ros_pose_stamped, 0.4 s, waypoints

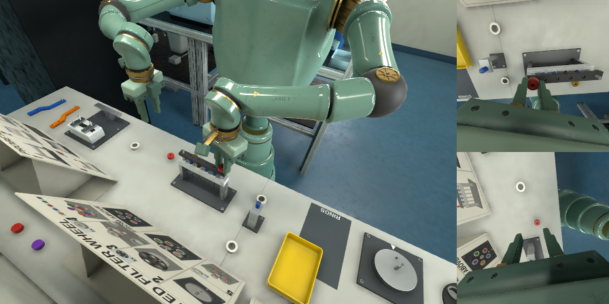R 417 -191 191, -1 1 -100, -100 -1 1, 42. L 453 87 157, 0 0 -100, -29 -96 0, 21. Base. Camera 809 280 642, -61 -31 -73, -50 87 5
right_pose: {position: {x: 0.4165, y: -0.1910, z: 0.1908}, orientation: {x: -0.710, y: 0.704, z: 0.004, w: 0.000}}
right_gripper: {position: 0.0419}
left_pose: {position: {x: 0.4531, y: 0.0872, z: 0.1567}, orientation: {x: 0.989, y: -0.149, z: 0.002, w: 0.000}}
left_gripper: {position: 0.0209}
base: {forward: 0.0000, left: 0.0000, turn_left: 0.000}

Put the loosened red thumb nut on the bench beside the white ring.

right_pose: {position: {x: 0.4166, y: -0.1907, z: 0.1907}, orientation: {x: -0.710, y: 0.704, z: 0.005, w: 0.000}}
left_pose: {position: {x: 0.4535, y: 0.0872, z: 0.1588}, orientation: {x: 0.980, y: 0.197, z: 0.002, w: 0.004}}
left_gripper: {position: 0.0000}
base: {forward: -0.0001, left: 0.0000, turn_left: 0.000}
